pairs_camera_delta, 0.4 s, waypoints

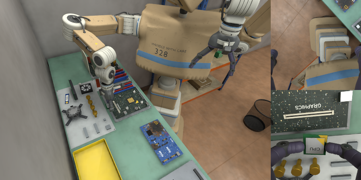R -139 88 846, -4 71 70, 35 67 -66, 31, tips 0 -25 130, 0 22 131. L 295 -83 613, -3 70 71, -96 -22 18, 126, tips 0 75 146, 0 -74 147. Base. Camera 719, 3 -70 -71

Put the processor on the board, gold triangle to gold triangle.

R: position x=+86 y=-39 z=+51 rotation rx=+1.0 ry=-3.9 rz=-4.0 grip=-15 thumb thumb_x=+0 thumb_y=+6 thumb_z=-2 index index_x=+0 index_y=-9 index_z=-3 | L: position x=+0 y=+0 z=+0 rotation rx=-0.1 ry=-0.1 rz=+0.1 | base forward=+0 left=+0 turn_left=+0.0
